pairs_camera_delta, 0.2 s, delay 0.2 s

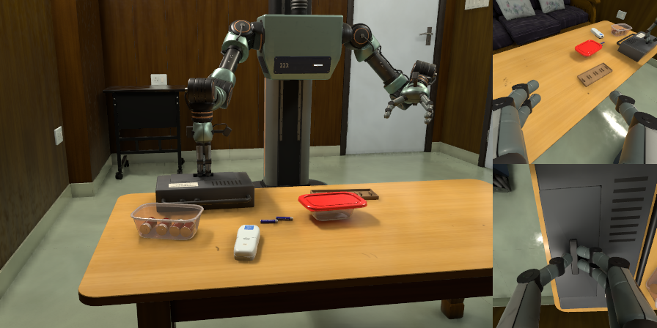R -126 20 1298, 0 97 24, 15 24 -96, 6, tips 0 -12 145, 12 11 146, -12 11 147. L 516 -154 1416, -44 72 -54, -85 -13 51, 106, tips 0 62 145, 12 -61 147, -12 -61 147. Base. Camera 420, 0 -97 -24

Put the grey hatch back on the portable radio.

R: position x=+1 y=+13 z=+4 rotation rx=+0.0 ry=+0.0 rz=-0.1 grip=-6 thumb thumb_x=+0 thumb_y=+20 thumb_z=-10 index index_x=+0 index_y=-16 index_z=-7 middle middle_x=+0 middle_y=-17 middle_z=-8 | L: position x=+0 y=+0 z=+0 rotation rx=+0.1 ry=+0.0 rz=+0.0 grip=+1 thumb thumb_x=+0 thumb_y=+0 thumb_z=+0 index index_x=+0 index_y=+1 index_z=-1 middle middle_x=+0 middle_y=+0 middle_z=+0 | base forward=+0 left=+0 turn_left=+0.0
